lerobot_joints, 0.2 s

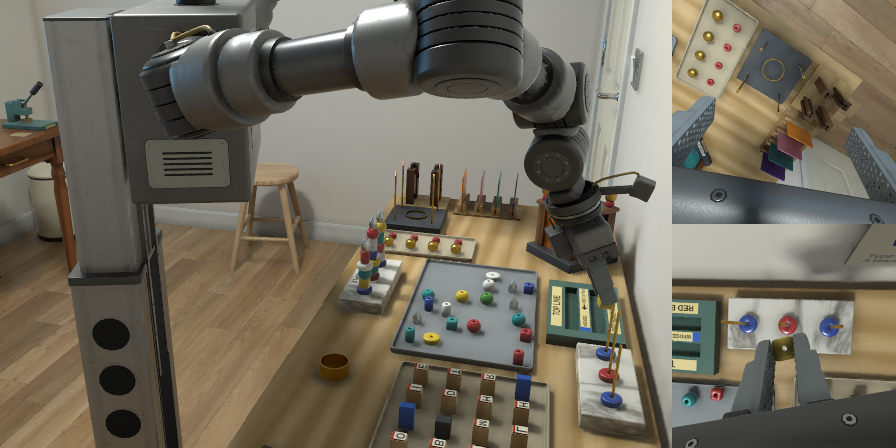R joints 109 40 -124 103 -56 -12 -25, 612 -327 165, 40 -3 -91, -10 -100 0, 17. L joints -32 135 40 116 -70 32 149, 447 380 333, 0 0 -100, 0 100 0, 110. Torso joints 748. Camera 200 -1146 592, 6 93 -36, 100 -6 0
{"right_j1.pos": 109.4, "right_j2.pos": 40.3, "right_j3.pos": -124.0, "right_j4.pos": 102.7, "right_j5.pos": -56.1, "right_j6.pos": -11.9, "right_j7.pos": -24.5, "right_grip.pos": 16, "left_j1.pos": -32.3, "left_j2.pos": 135.4, "left_j3.pos": 39.5, "left_j4.pos": 115.9, "left_j5.pos": -69.7, "left_j6.pos": 31.7, "left_j7.pos": 149.3, "left_grip.pos": 100, "t1.pos": 747.9}

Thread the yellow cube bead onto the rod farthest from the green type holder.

{"right_j1.pos": 109.2, "right_j2.pos": 40.8, "right_j3.pos": -124.2, "right_j4.pos": 98.2, "right_j5.pos": -58.9, "right_j6.pos": -11.3, "right_j7.pos": -20.1, "right_grip.pos": 10, "left_j1.pos": -32.3, "left_j2.pos": 135.4, "left_j3.pos": 39.5, "left_j4.pos": 115.9, "left_j5.pos": -69.7, "left_j6.pos": 31.7, "left_j7.pos": 149.3, "left_grip.pos": 100, "t1.pos": 747.9}
